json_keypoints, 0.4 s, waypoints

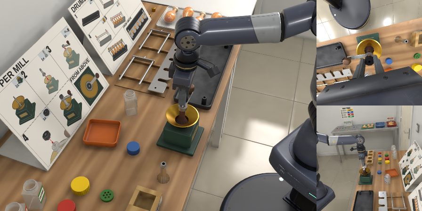R 380 -308 185, 0 0 -100, 83 56 0, 26. Camera 975 278 976, -46 -54 -70, -76 64 0
{"arm": {"points": [379.9, -307.3, 305.5, 361.2, -320.8, 185.5, 399.4, -294.9, 185.5]}}

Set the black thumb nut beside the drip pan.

{"arm": {"points": [380.0, -307.2, 313.0, 372.1, -313.3, 193.0, 388.6, -302.1, 193.0]}}
